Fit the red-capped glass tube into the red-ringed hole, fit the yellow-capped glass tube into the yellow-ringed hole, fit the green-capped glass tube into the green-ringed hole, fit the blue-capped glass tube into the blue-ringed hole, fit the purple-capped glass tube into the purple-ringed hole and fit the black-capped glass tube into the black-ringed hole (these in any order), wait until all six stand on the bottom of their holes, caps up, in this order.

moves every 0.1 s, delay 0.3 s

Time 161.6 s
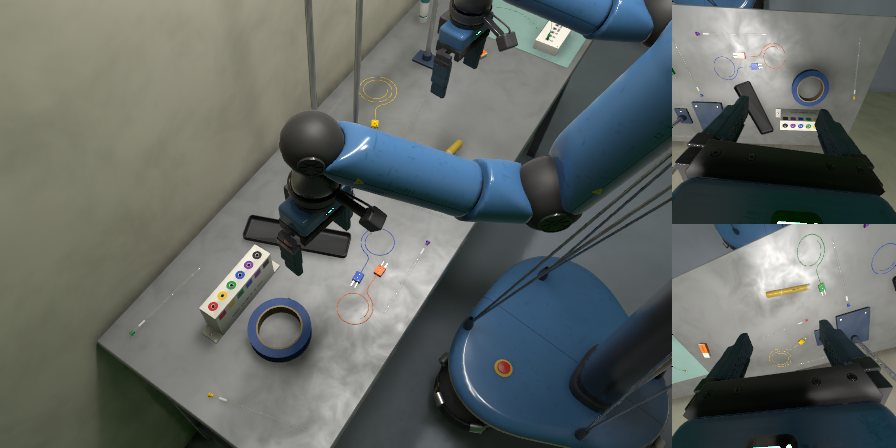C557 R552683450500600500434500425094e630642442 L492680356500600500434500425094e568646357

hold
B500498503
B501494512
B502488523
L501499501 B503482534
B504476545
B505471554
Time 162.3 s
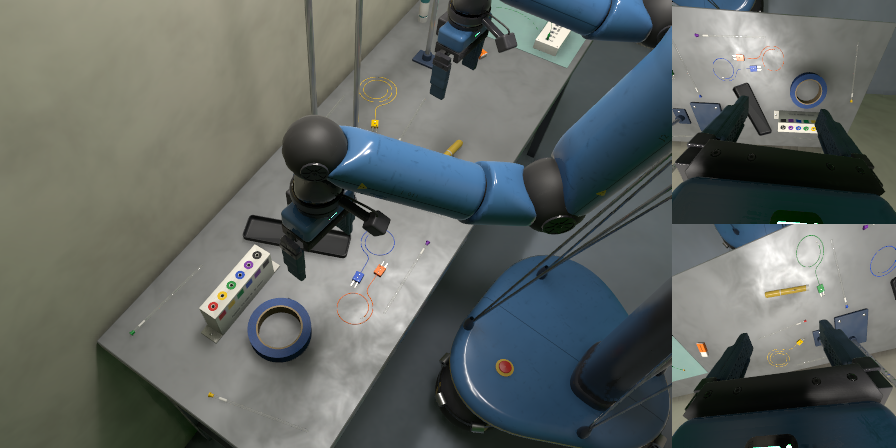C557 R552683449500600500436500423094e630642443 L493680353500600500436500423094e569646357

B506467561
B507465568
B508462573
B508461575
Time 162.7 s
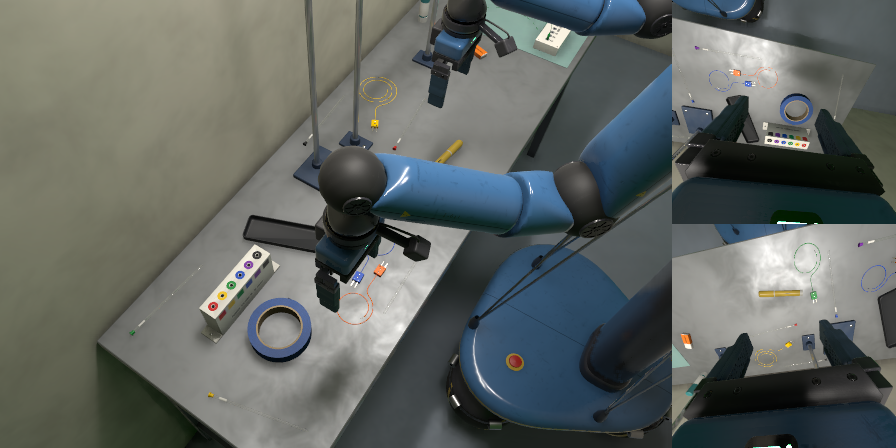C557 R549683444500600500448500415094e627642449 L506680341500600500448500414094e578646355

B508461575
B508461574
B507463571
B507465567
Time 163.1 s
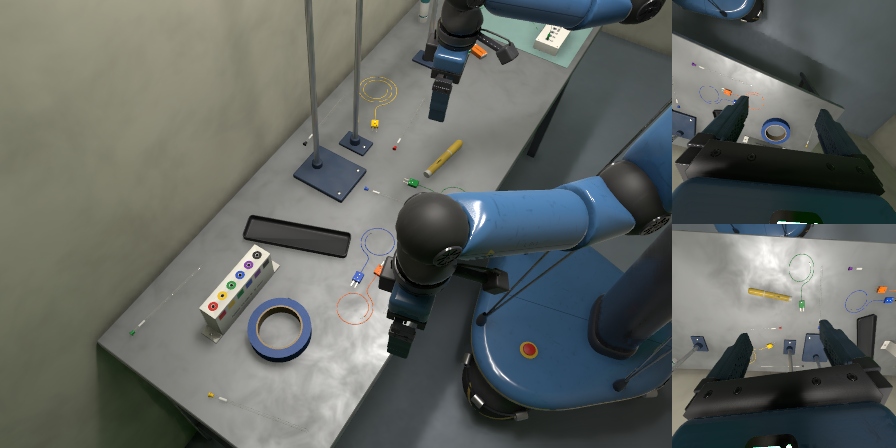C557 R546683436500600500469500405094e621642458 L527680326500600500469500405094e594646356

B506468560
B505473552
B504479542
B503483532
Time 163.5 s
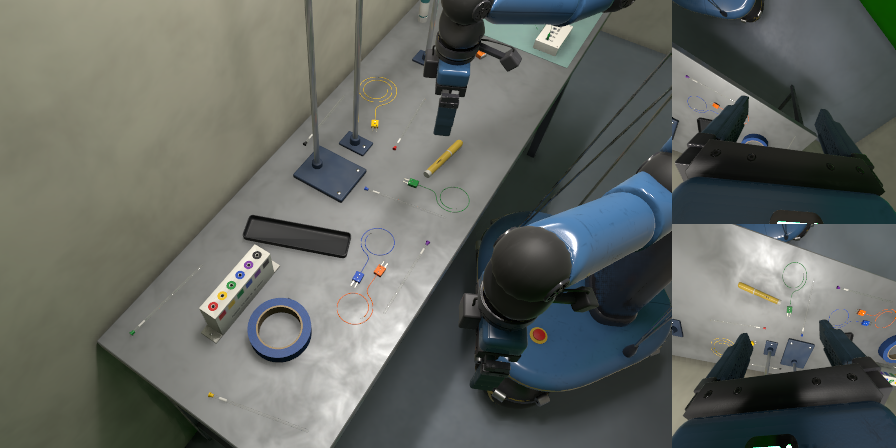C557 R545683428500600500490500401094e613642466 L550680316500600500490500400094e610646360

B501489521
B500495510
hold
hold
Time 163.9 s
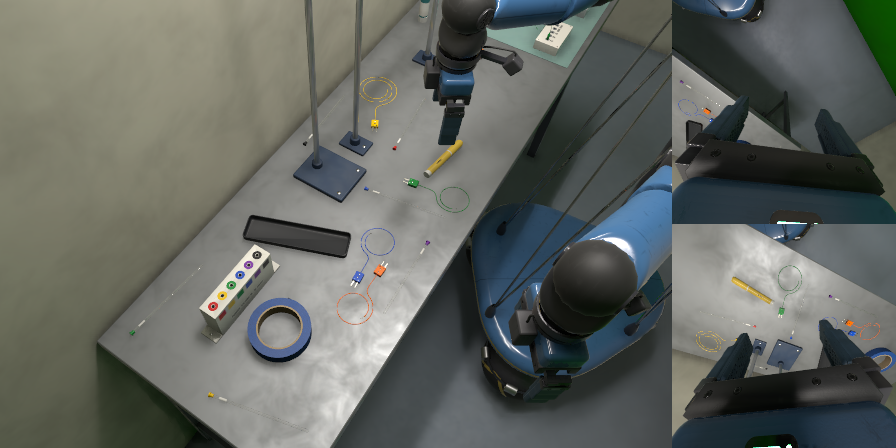C557 R545683424500600500501500400094e608642469 L563680313500600500501500400094e619646364

hold
hold
hold
hold
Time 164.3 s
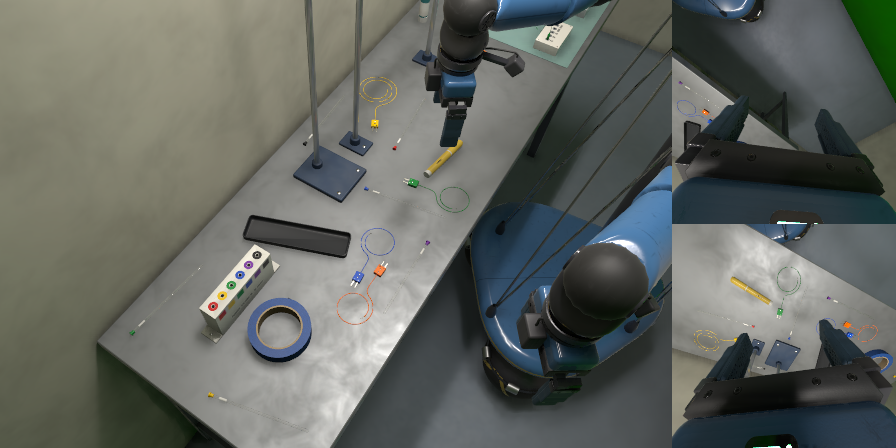C557 R545683423500600500503500400094e607642470 L565680312500600500503500400094e620646365

hold
hold
hold
R500499502500502501460 L497500504500498500460
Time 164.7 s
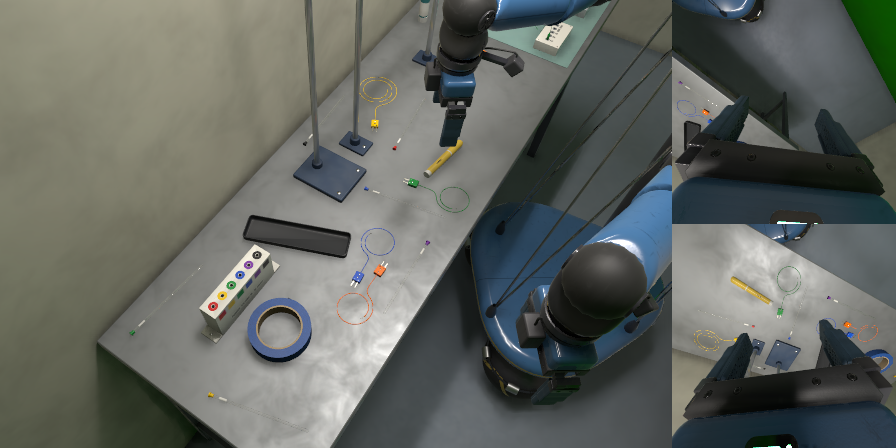C557 R545683423500600500503500400094e607642470 L565680313500600500503500400094e620646365

R499497505499505501460 L494500510500496500460
R498494509497509502460 L489500519500492501460
R497492513497513503500 L484501528500488501500
R497491515497515504460 L481500536501485501460
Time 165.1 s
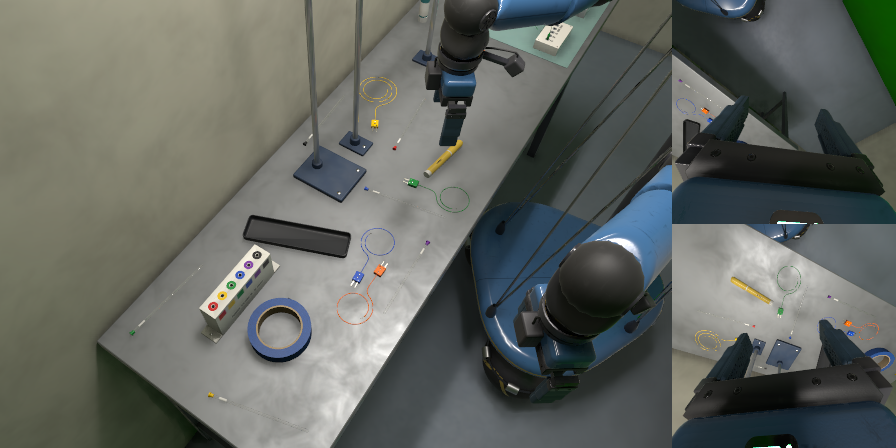C557 R545683423499600500500500400094e608643470 L564680314500600500505500400094e620646365

R497490515496516504460 L479500541501482502461
R498491515496516504473 L478501543501481502500
R498491513497514504500 L479500544501482502500
R499494510498510503500 L481499544501482502500
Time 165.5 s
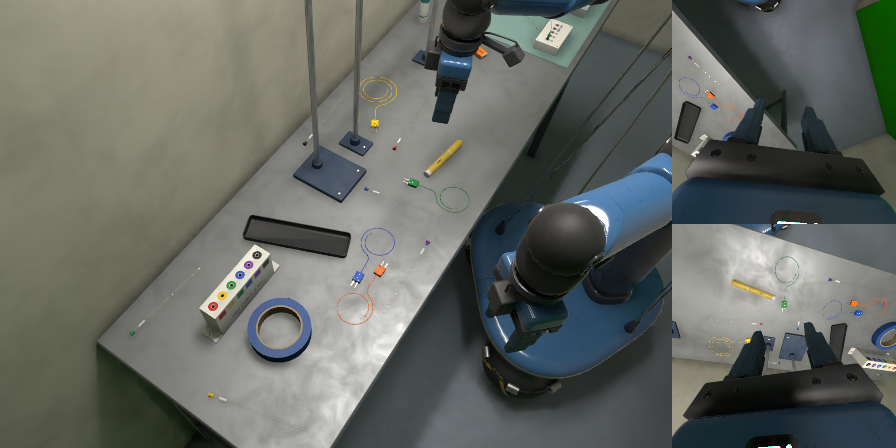C557 R544679429494600495480494402048e610644474 L556680327499600500525501403045e619647369

R499496507498506501500 L482500544502482502500
R500498503499503500500 L482500543502482503500
L482499544501481503500
R500500500 L484499544501481503500
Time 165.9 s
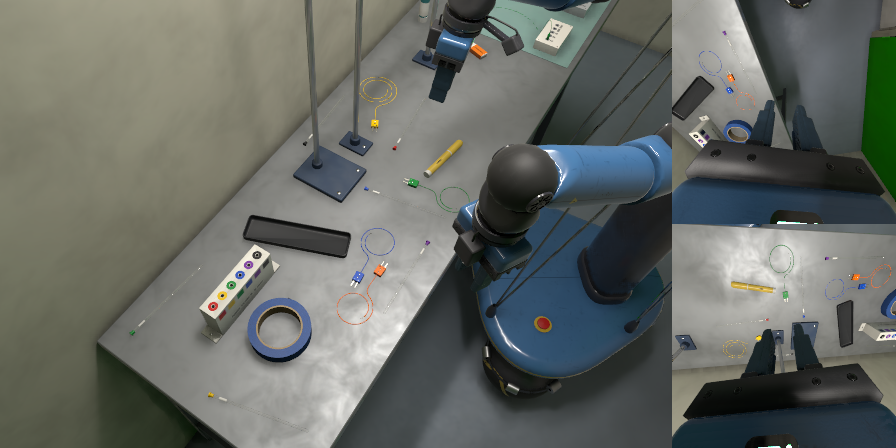C557 R543676434488599492463488408028e614646478 L547680347496600500552502414028e619648375

L486498543502482503500
L488498539502484503500
L490498533501486503500
L494499524501491502500
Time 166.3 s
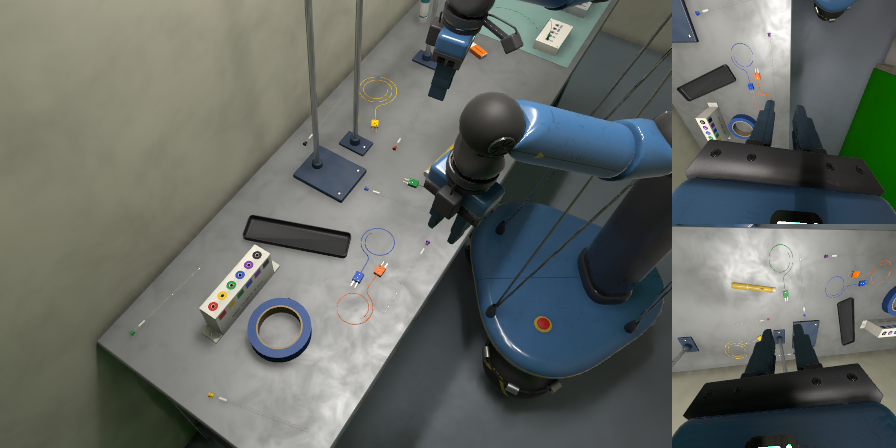C557 R543676435488599492461488409028e614646478 L539680367492600500574506433028e618648380

L497499514501495501500
L499500506501497501500
hold
hold
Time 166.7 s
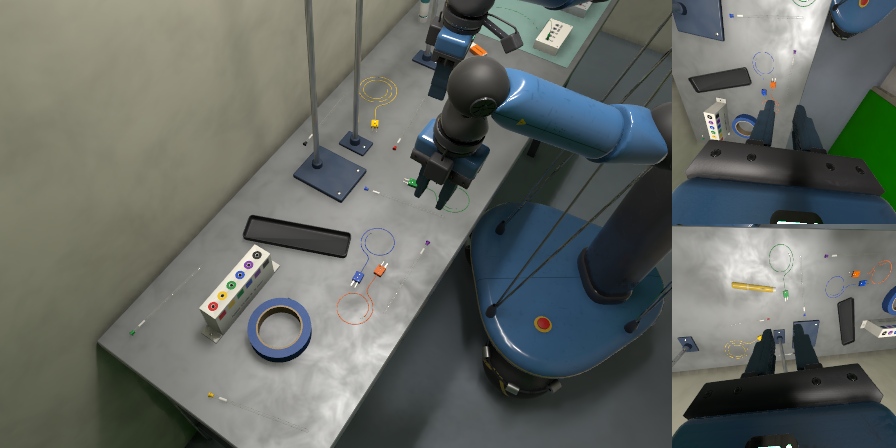C557 R543676435488599492461488409028e614646478 L536680380489599499584509447028e618648384

hold
R500501500 L500501500
R500506500e501506500 L500505500e500506500
R501512500e501513500 L500511500e499513500
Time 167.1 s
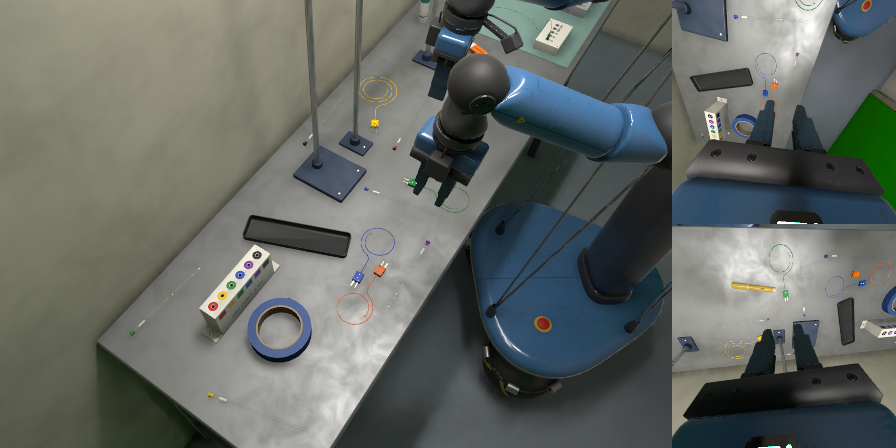C557 R543676435488599492461488409028e614646478 L535680380488599499585510449028e618648384

R500517500e500519500 L500517500e500518500
R500521500e501520500 L500522500e501520500
R500525500e502521501 L500525500e502520500
R500523500e501520501 L500522500e501520500
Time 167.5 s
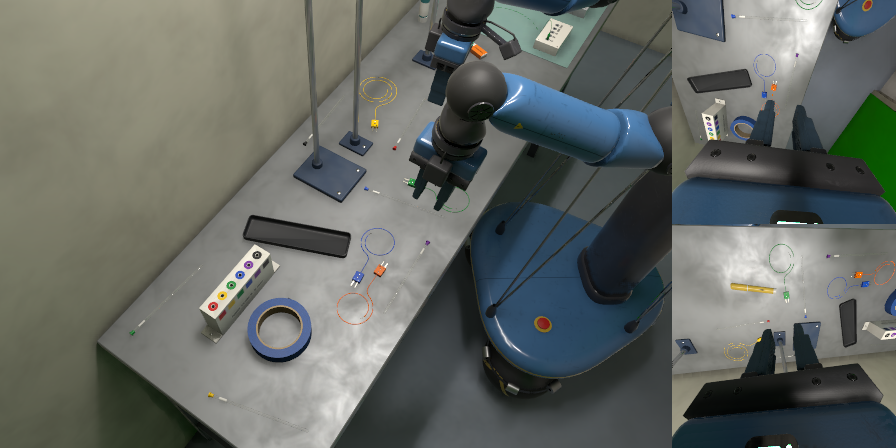C557 R543680435488599492461488409028e614649478 L535684380488599499585510449028e618651384

R500519500e500520500 L500519500e500520500
R500518500e500520500 L500519500e500520500
R500519500e500520500 L500519500e500520500
R500520500e500520500 L500520500e500520500
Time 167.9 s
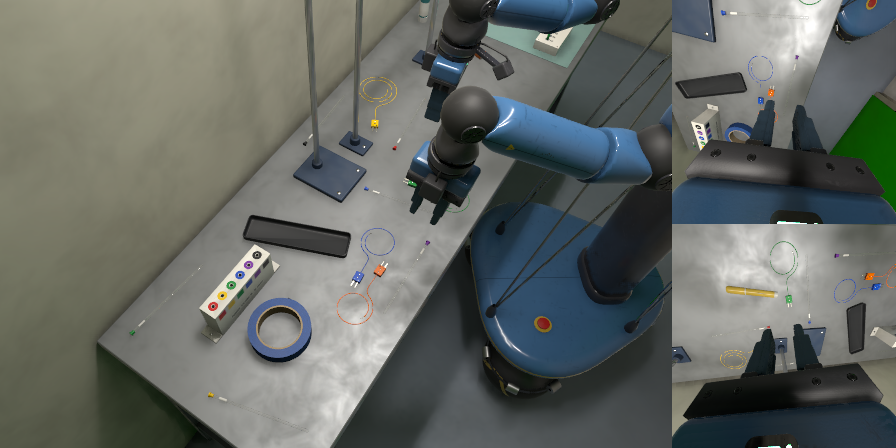C557 R543690435488599492461488409028e614658478 L535694380488599499585510449028e618660384

R500520500e500520500 L500520500e500520500
R500519500e500520500 L500519500e500520500
R500519500e500520500 L501519500e500520500
R500520500e501520500 L500520500e500520500
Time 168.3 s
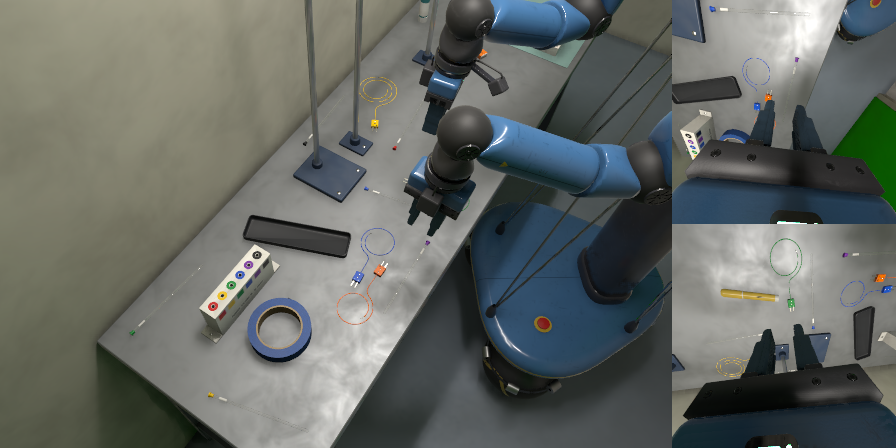C557 R543699435488599492461488409028e614667478 L535703380488599499585510449028e618669384

R500519500e501520500 L500519500e500520500
R500519500e500520500 L500519500e500520500
R500518500e500520500 L500518500e499520500
R500515500e499520499 L500515500e498520500
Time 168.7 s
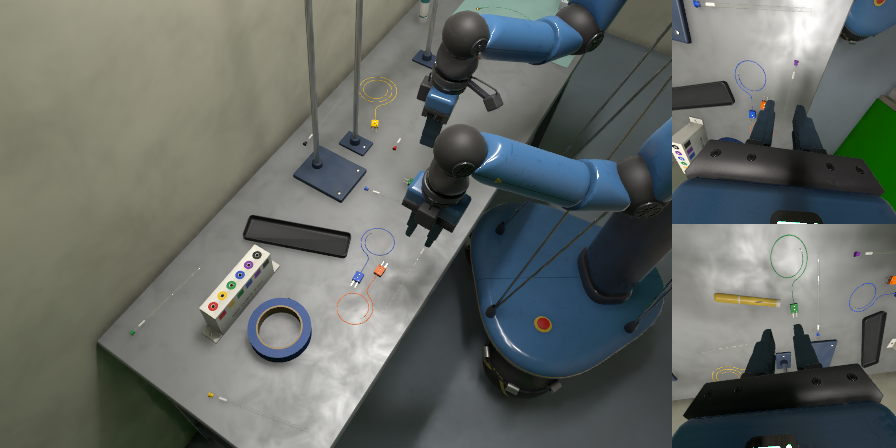C557 R543708435488599492461488409028e614676478 L535712380488599499585510449028e618678384

R500508500e499514499 L500508500e498514500
hold
hold
R501501500
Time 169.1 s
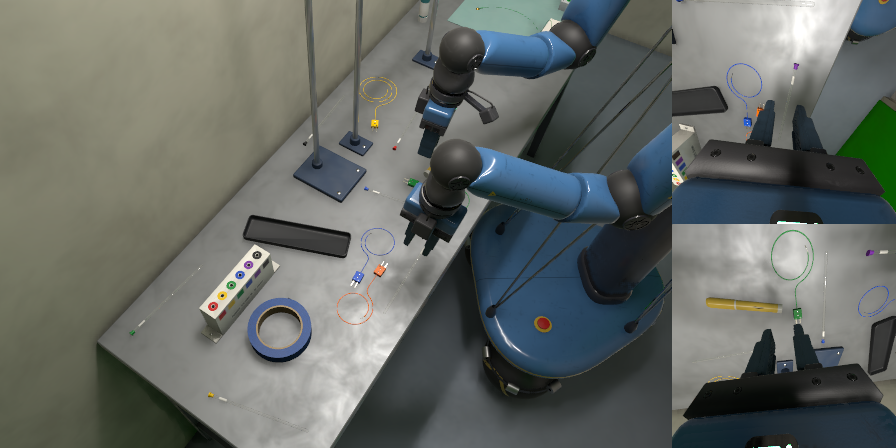C557 R543715435488599492461488409028e614685478 L535720380488599499585510449028e618687384

hold
hold
R499500504500502500500
R497501508500505500500
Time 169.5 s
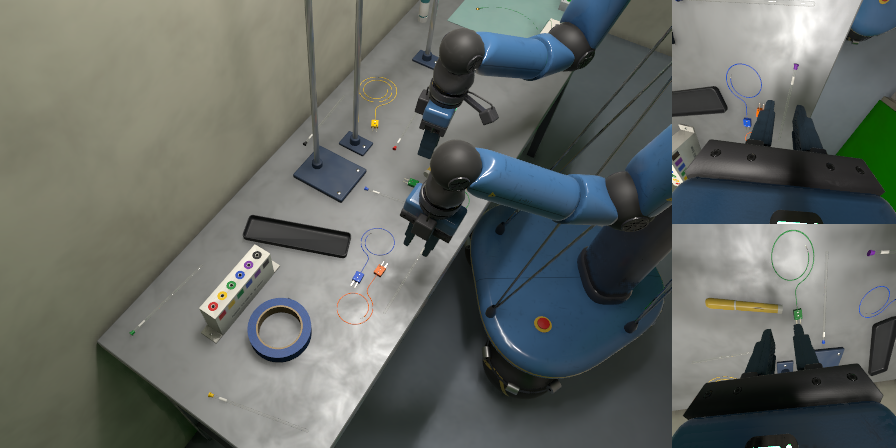C557 R543716435488599492461488409028e614686478 L535719380488599499585510449028e618688384

R494501514499510499500
R491501520498514498500
R489501524498516498500
R489502525498517498500
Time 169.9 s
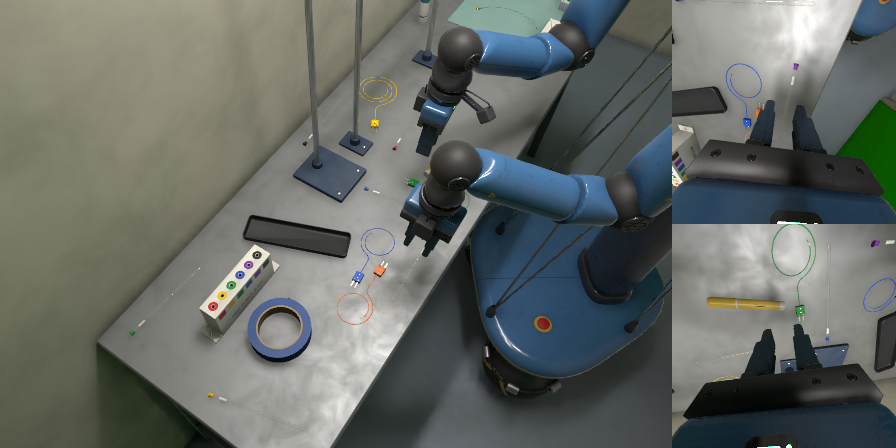C557 R542716437487599492456488411028e614687479 L535720380488599500585510449028e618688384

R489502525498518498500
R490502525498518498500
R490501525498517498500
R489501526498517498500
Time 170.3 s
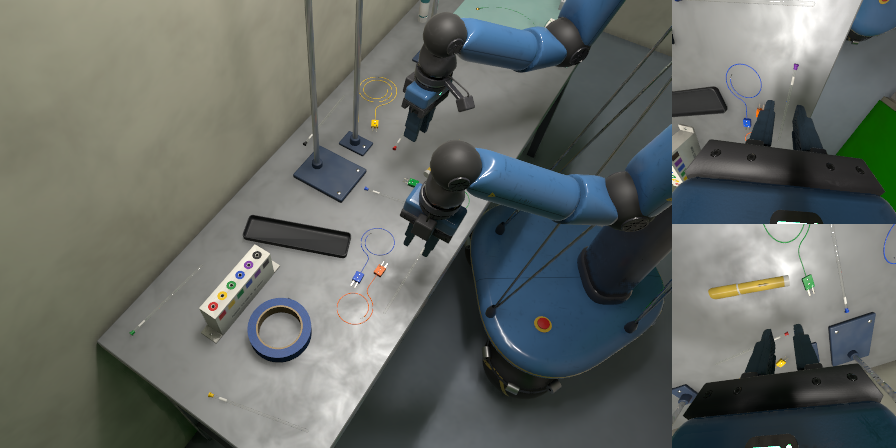C557 R537717448489599492435487426028e612687481 L535720380488599499585510449028e618688384

R488501526498518498500
R488501526498518497500
R489501527498517497500
R488501528498517498500
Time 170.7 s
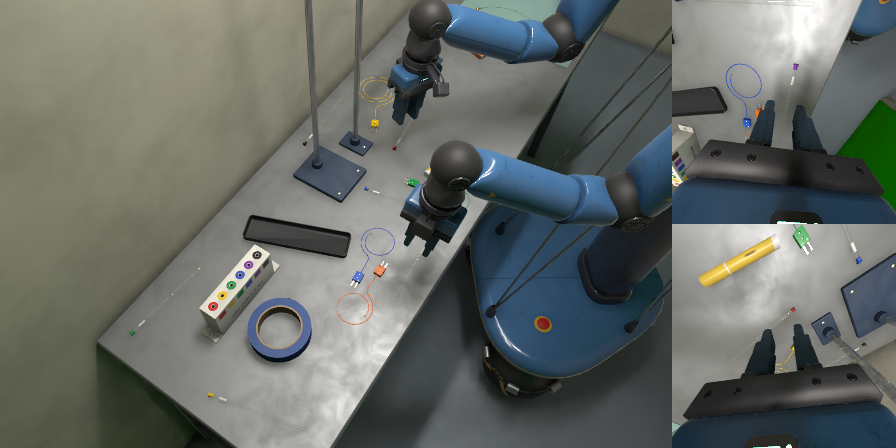C557 R532717459490599491416487447028e610686484 L535720380488599500585510449028e618688384

R487501528498518498500
R487501527498518497500
R488500525498517497500
R488500523498517498500
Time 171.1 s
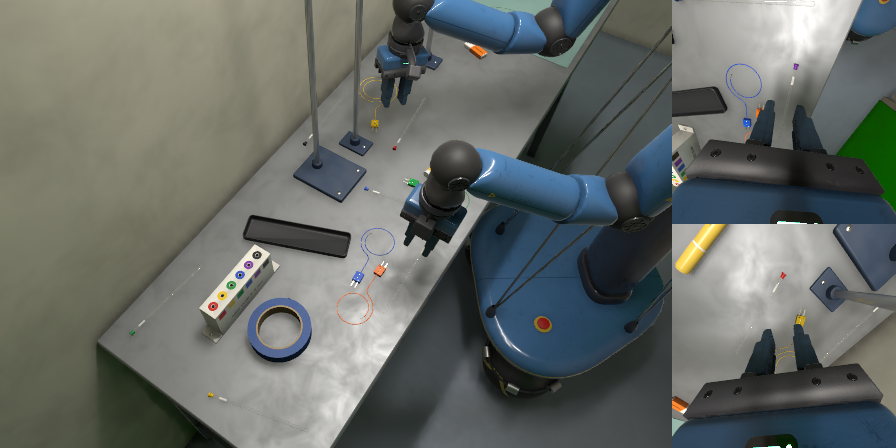C557 R526718471492599490405490472028e607685488 L535720380488599500585510449028e618688384

R488501521499518498500
R488500517499518497500
R488500511500517497500
R486500505501517498500
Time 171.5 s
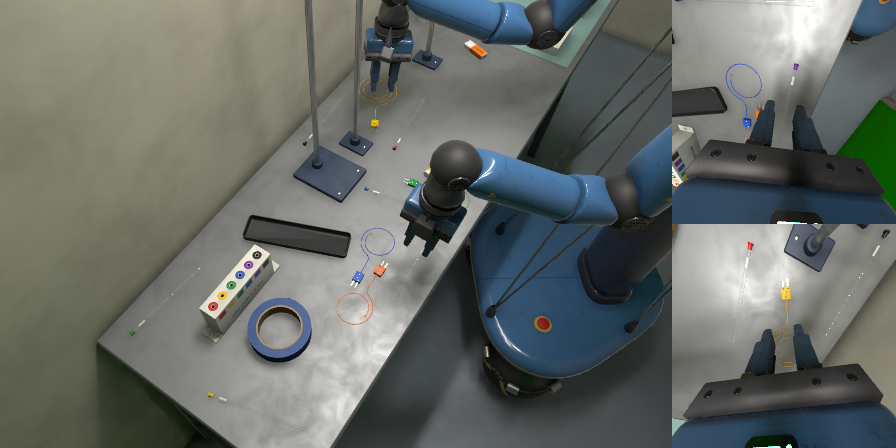C557 R521718482493599489400493499028e602683491 L535720380488599499585510449028e618688384

R483501497501518498500
R479502490502517498500
R473502480503516497500
R468502473504514497500
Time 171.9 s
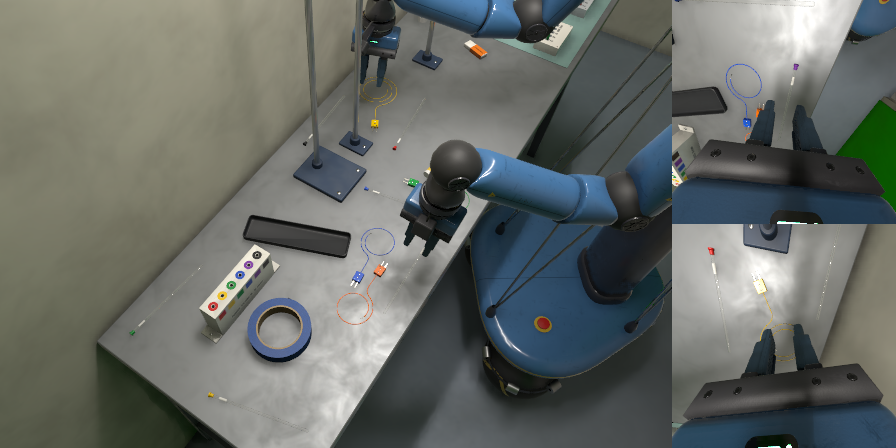C557 R514719486495599490404498527028e596681492 L535720380488599499585510449028e618688384

R468501471504510498500
R472500474504507498529
R481499482503505499500
R488499489501503500500
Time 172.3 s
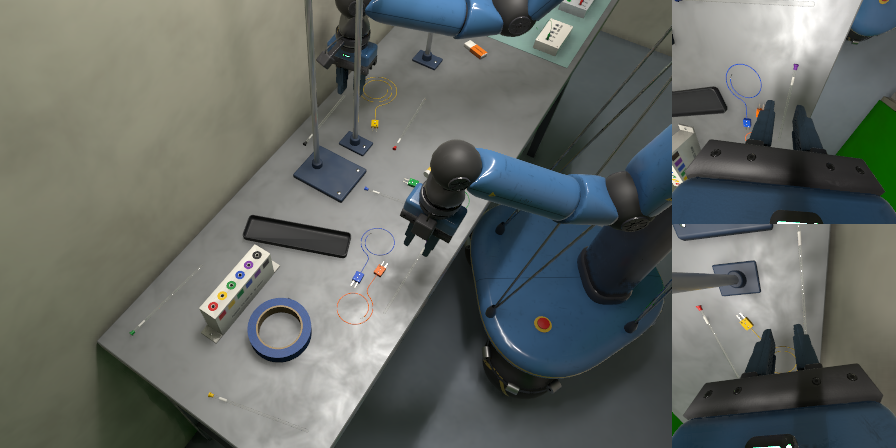C557 R502720477498600496412500548028e584673488 L535720380488599499585510449028e618688384

R495500495500501500500
hold
hold
hold
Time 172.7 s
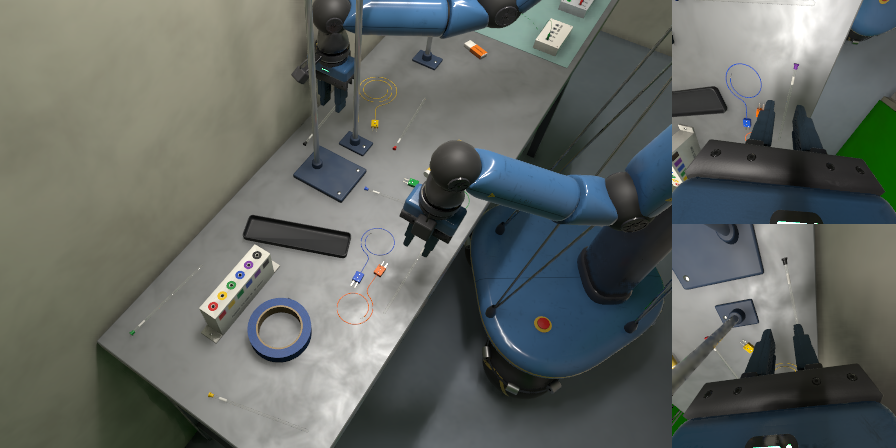C557 R494720469500600500416500554028e573663482 L535720380488599499585510449028e618688384

hold
hold
hold
hold
hold
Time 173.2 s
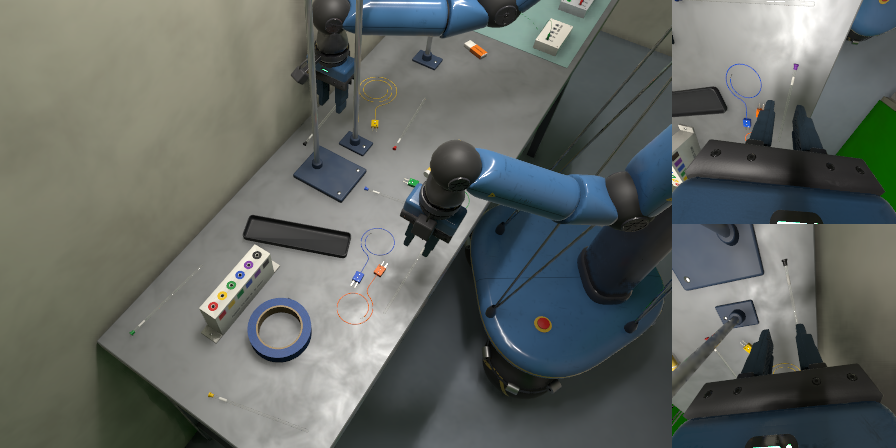C557 R494720470500600500416500554041e573663482 L535720380488599499585510449028e618688384

R500504500 L501505500500500499500
R500510500 L501511500500500498495
R499518500 L502518500500500495500
R499524500 L502523500500500493489
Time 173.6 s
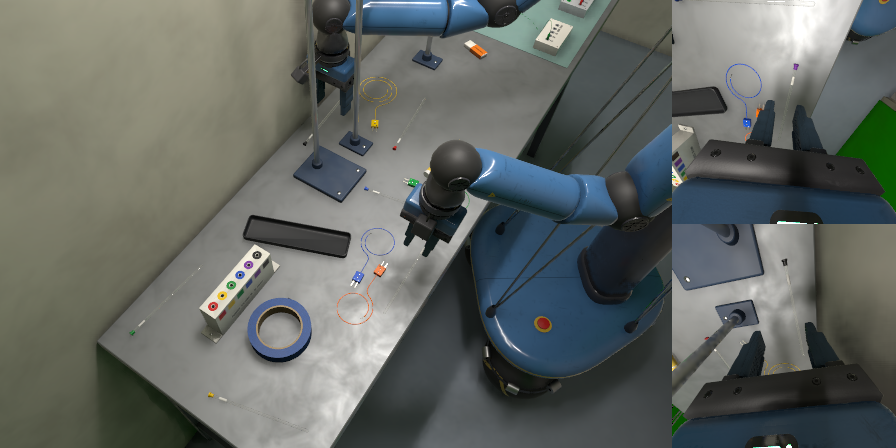C557 R494720470500600500416500554057e573663482 L535720380488599499585510449028e618688384

R500524500 L501524500501500493500
R500521500 L501522500501500495500
R500515500 L501515500500500498500
R500508500 L501509500
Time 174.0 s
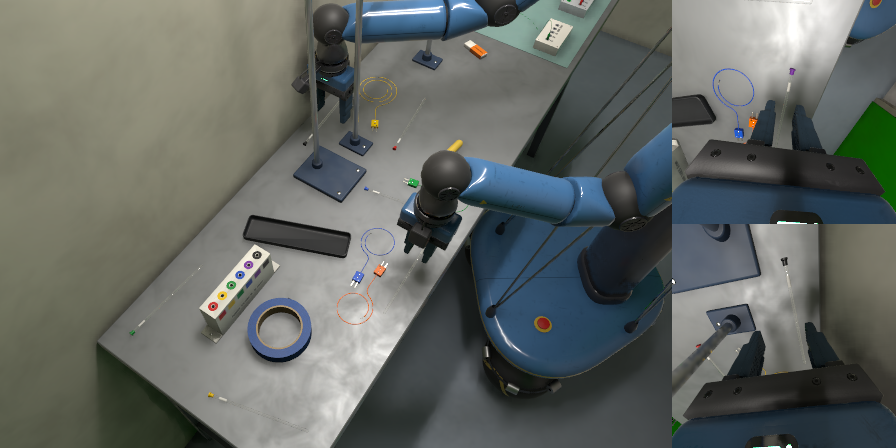C557 R494728470500600500416500554057e572662482 L536727380495600500586504449019e616687384

R501503500 L501504500
hold
hold
R500501500500500500460 L500501500500500500489
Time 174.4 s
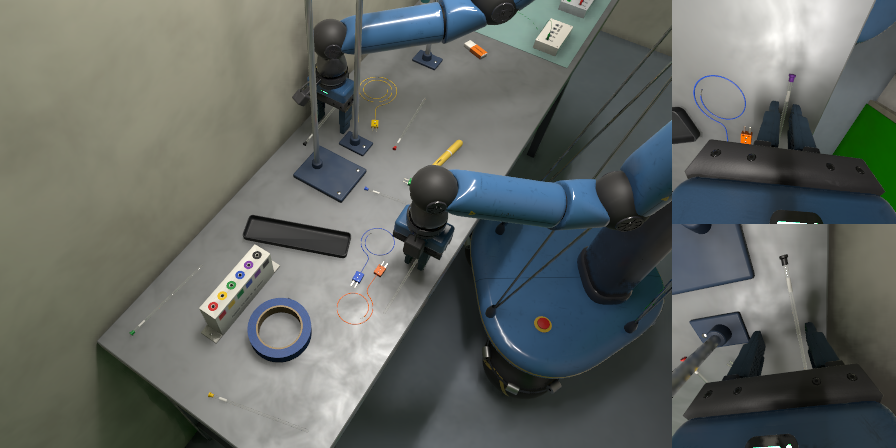C557 R494735470500600500416500554057e571661482 L536735380500600500586500449017e615687384

R500501500500500500460
R500501500500500500460
hold
R500501500500500500460
R500501500500500500472
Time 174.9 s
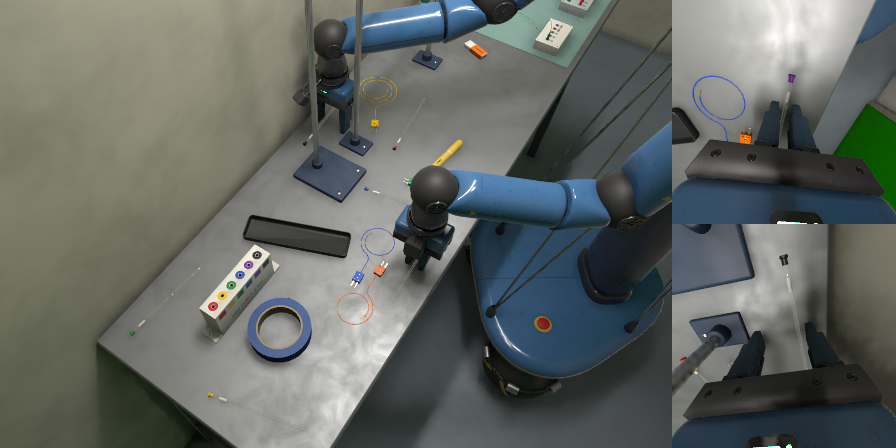C557 R494735470500600500416500554056e571661482 L536735380500600500586500449017e615687384

hold
hold
R500501499500500500497
hold
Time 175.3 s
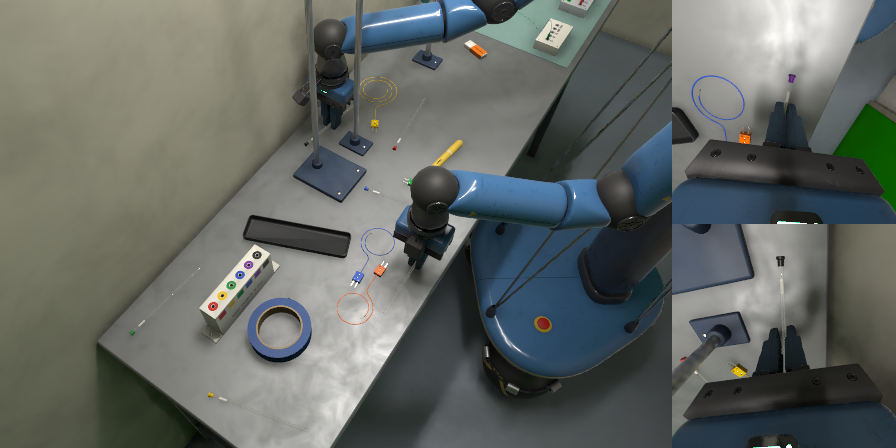C557 R494735470500600500416500554005e571661482 L536735380500600500586500449004e615687384

R501497500 L500498501
R501491500500500500508 L500493501
R500484501500499501500 L499487499
R503479503499499502500 L499482498499501500500
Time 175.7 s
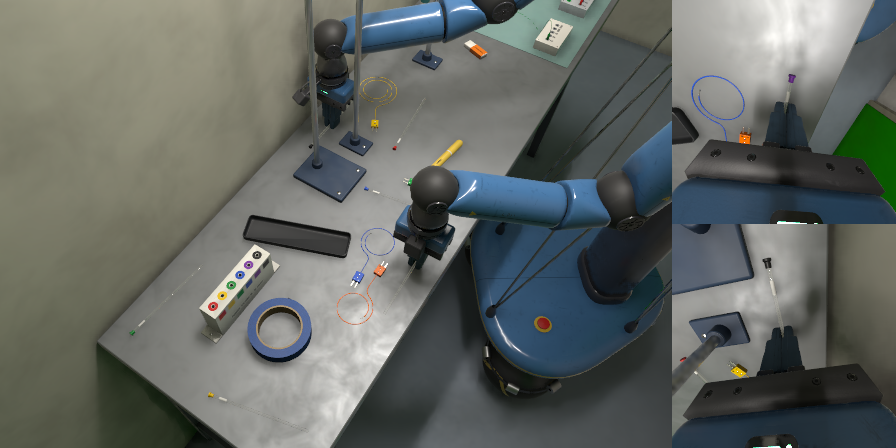C557 R494734470500600500416500554004e571661482 L536735380500600500586500448004e615687384

R510479509496499503500 L499483496498504500500
R520482516493498505500 L499488492496508499500
R528483520491497508500 L498492487494511499500
R535482520489496510500 L497493485493512499500
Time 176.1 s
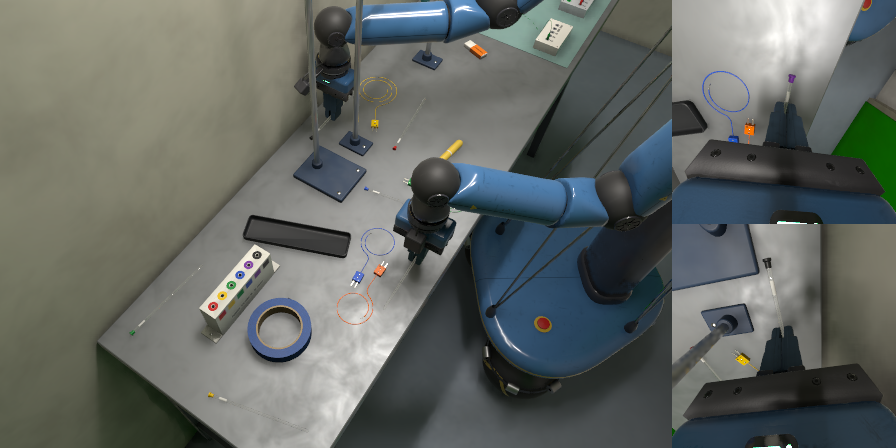C557 R495727471498600498415499553004e574664483 L536729380500600499585500447004e615687384

R540480515488496511500 L496494484492513499500
R543478505488496511500 L497494484492514499500
R544477497487495512500 L497493484492514498500
R545475491487495512500 L497492484491514498500
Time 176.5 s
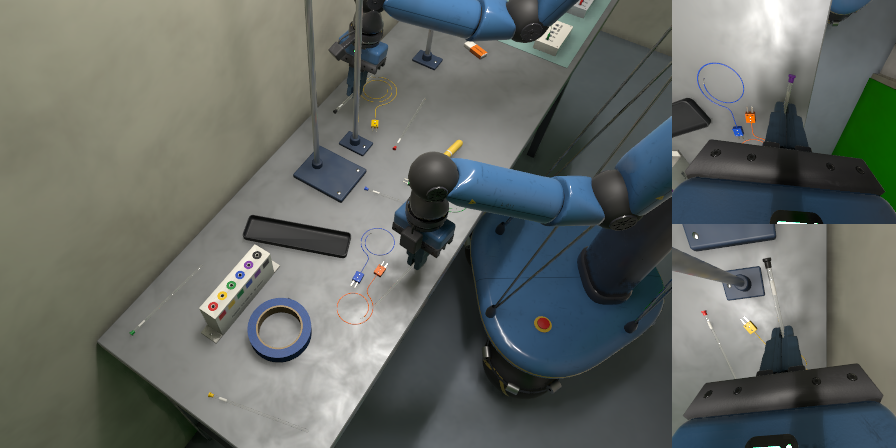C557 R508719479485597483413495549004e592679490 L535725374500599490575493434004e612686383

R544474488486495512500 L497492485492514498500
R540473489486494511500 L498491486493513497500
R536473491485493510500 L498491487493511497500
R533473494485493509500 L498494491495508498500
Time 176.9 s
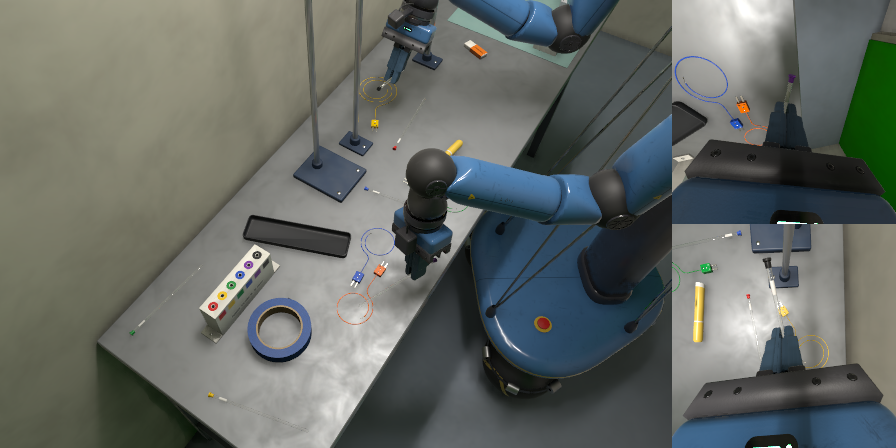C557 R528708477469588463411487545004e616688494 L533722367500597478558482421004e611686383

R530472499485493509500 L499496496497505499500
R529472505484493509500 L500498498
R527474510484493508500
R524477513486493507500
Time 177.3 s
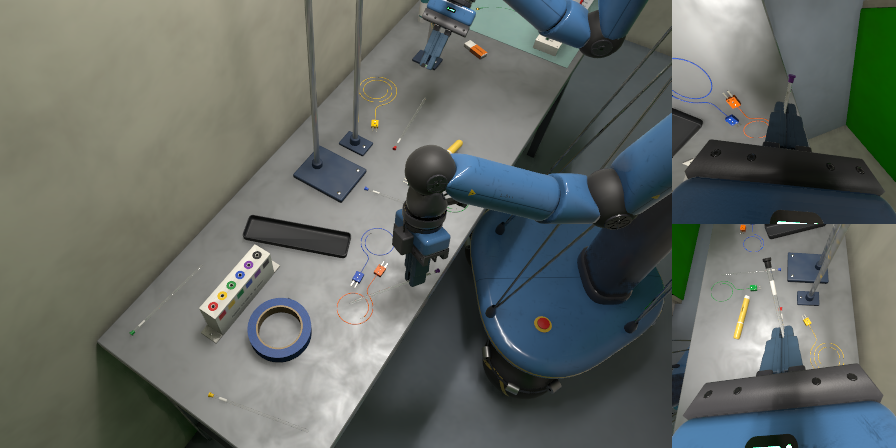C557 R544696474461572442410483539004e634691493 L533719362499595470545473415004e610685383

R520481513489493506500
R514487509492495504500
R507493505495497502500
R503497503
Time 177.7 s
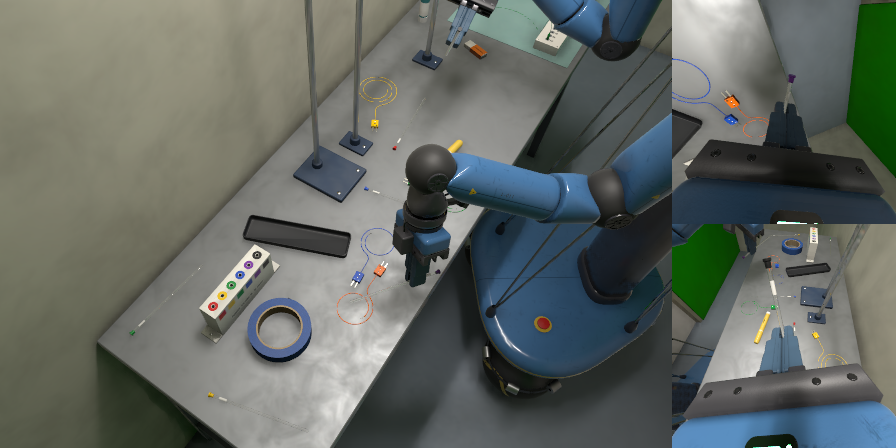C557 R556685479461552424408480534004e642691491 L533719362499595469544472414004e610685383

hold
hold
hold
B500502498
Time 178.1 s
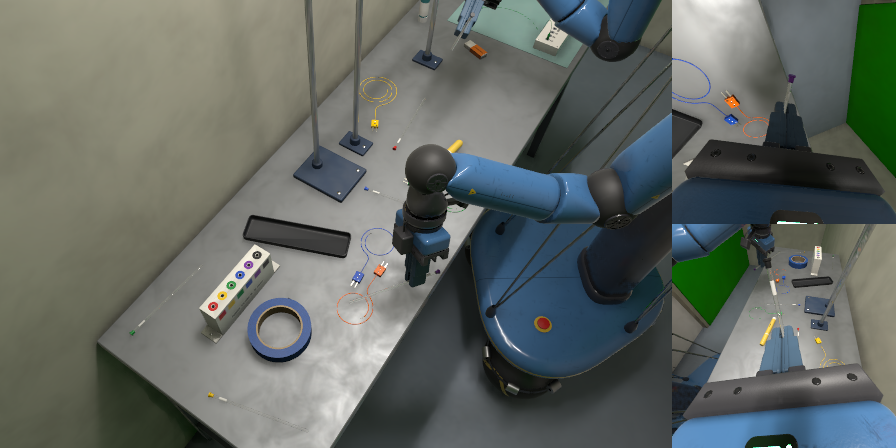C557 R559682481462547420407479531004e641691490 L533719362499595469544472414004e610685383

B501508495
B502515491
B503521487
B504527483
B505533479
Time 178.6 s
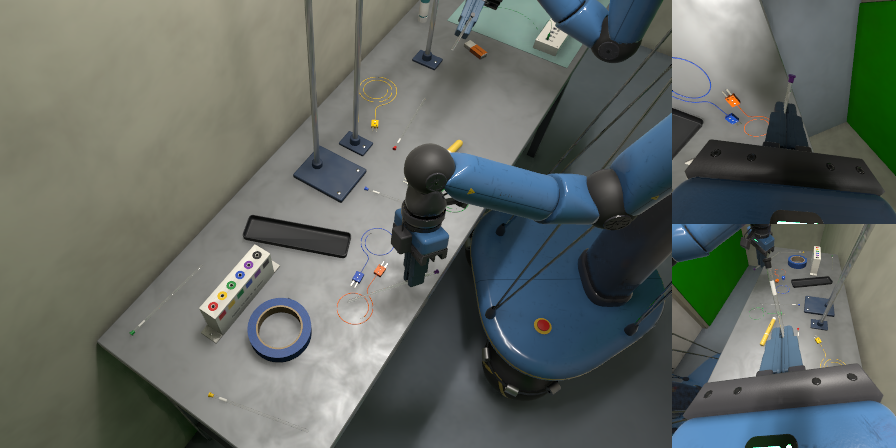C557 R559682481461546420408479533004e642691489 L532718361499595469543472414004e609685382

B506539476
B507544473
B508549469
B509553466
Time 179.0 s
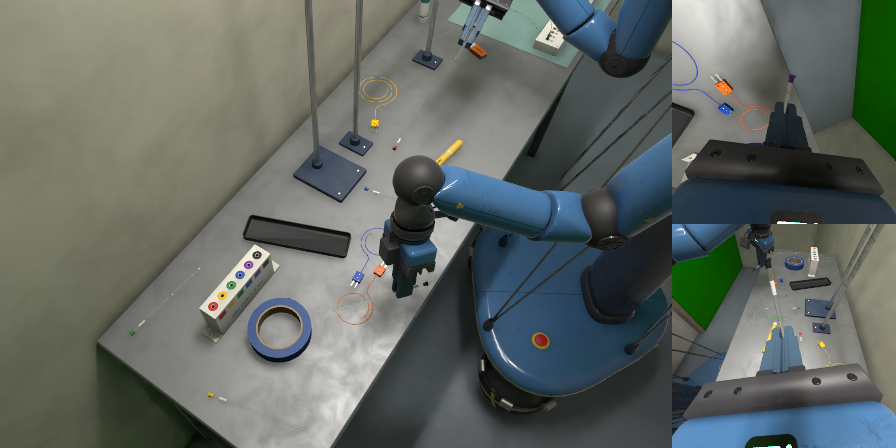C557 R560682473457546423410479538004e643691478 L526719355497595469538472412004e605685373

B509557464
B510560462
B511563460
B511565459
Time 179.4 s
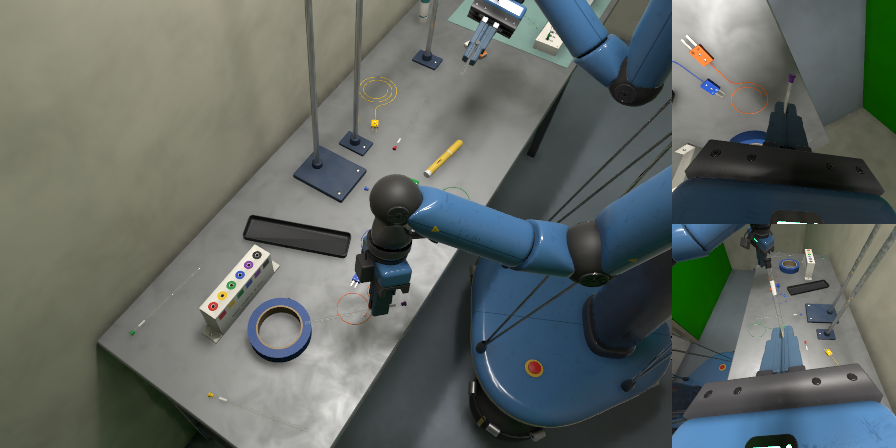C557 R560682460449546427414479547004e643691458 L514719346494595469529472408004e596685357

B511567458
R499500499 B511567457
B512568457
B512568457
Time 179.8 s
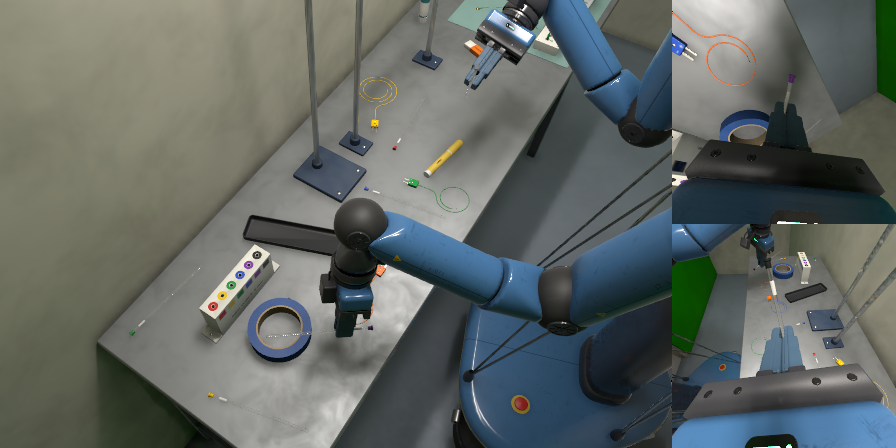C557 R559682443441546434421479557004e641691432 L499719337490595471517472405004e581685337

B511567458
B511565459
B511562460
B510560461
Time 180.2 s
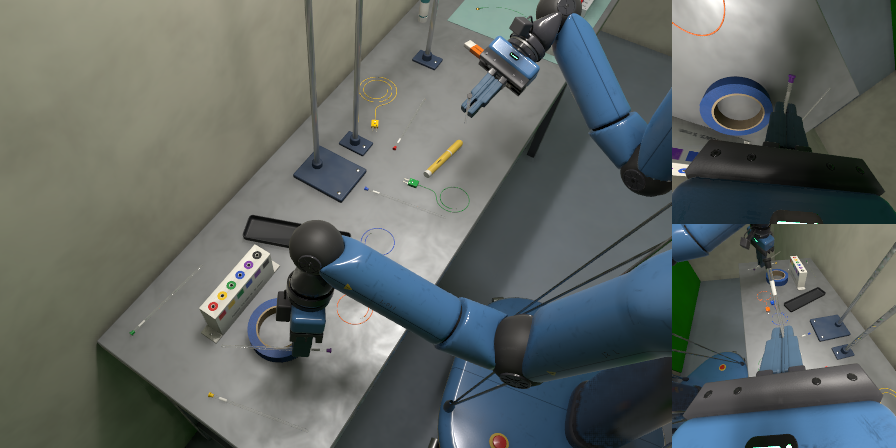C557 R555682426432547443429479567004e635691404 L482719328486595472504473404004e563685318

B509556464
B508553467
B507548470
B507543473
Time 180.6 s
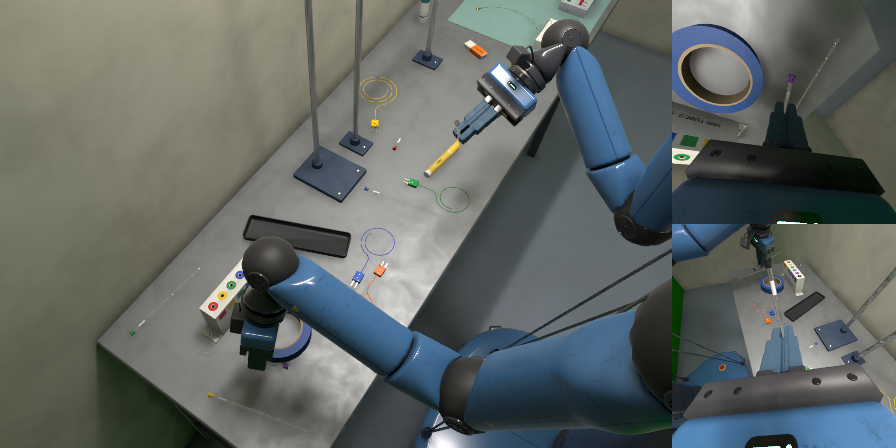C557 R549682411426547452438479575004e626691379 L465719323483595474492473404004e544685303

B506538476
B505533479
B504527483
B503521487
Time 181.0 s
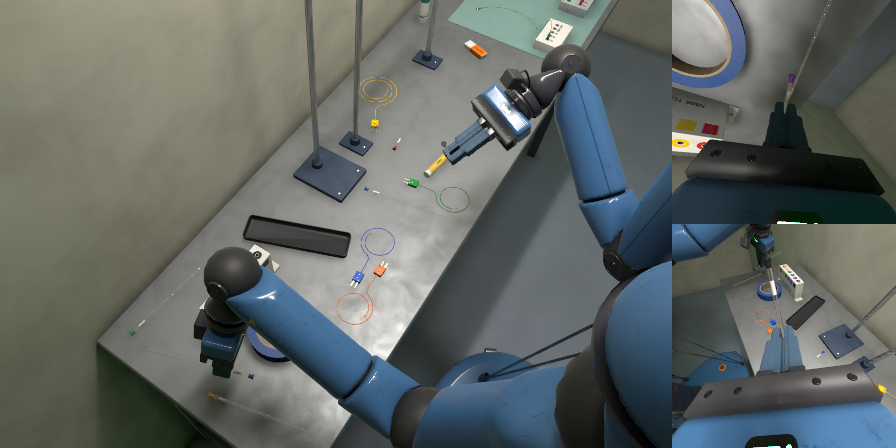C557 R545682401422547458444479580004e617691360 L453719321481595476484473405004e528685293

B502514491
B501507495
hold
hold
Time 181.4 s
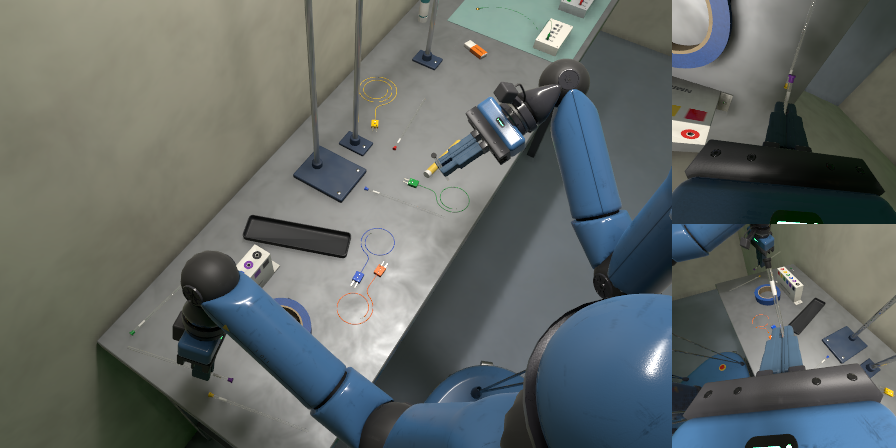C557 R541682395420547463449479583004e611691350 L445719320480595477479473406004e519685287

hold
hold
hold
hold
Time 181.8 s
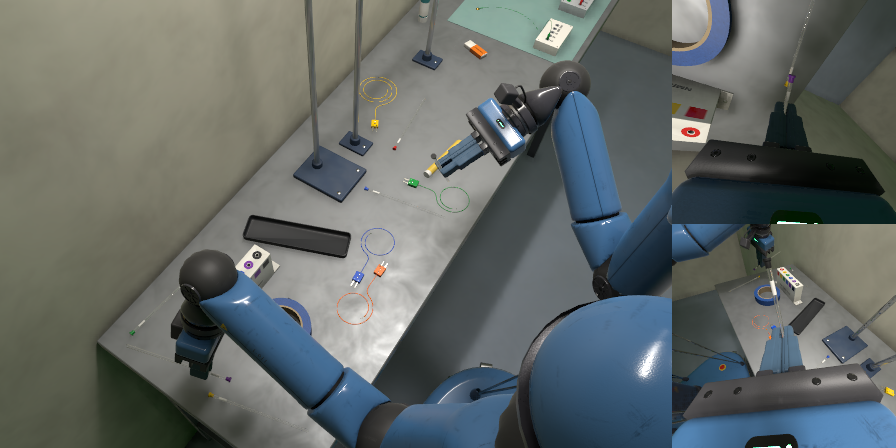C557 R541682395420546463449479584004e610691349 L444719320479595477478472406004e517685287

hold
hold
L500499501498502500500
L499499502496505500500
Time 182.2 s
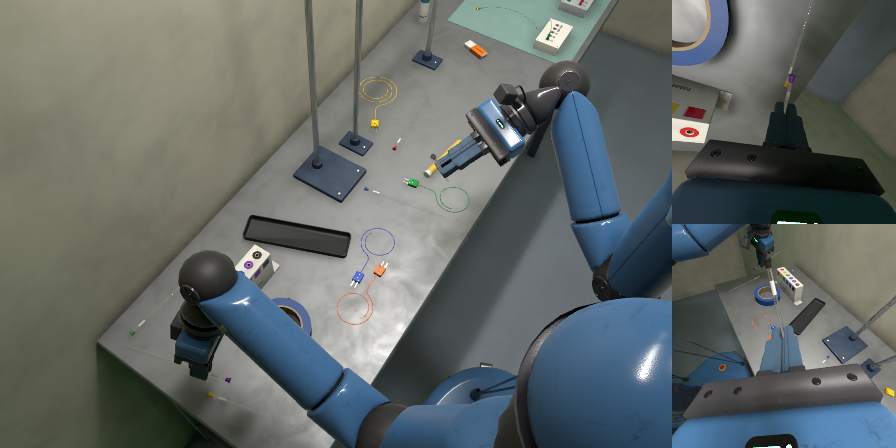C557 R541682394420547463449479584004e610691349 L444719320479595477478473406004e517685287

L498498504492508501500
L498497505489510501500
L498496506488512501500
L498495507487513501500
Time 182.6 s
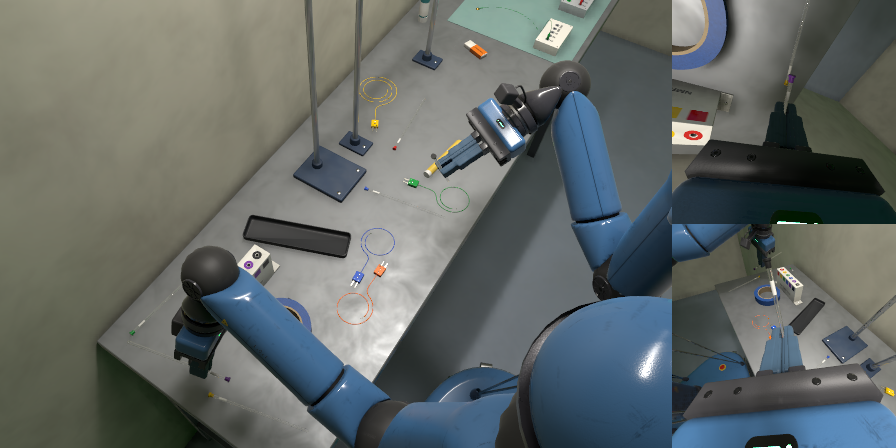C557 R541682395420547463449479584004e610691349 L444718321478594474474468409004e517685288

L498495507487513500500
L498494507487512500500
L498493507487512500500
L499492507487512500500
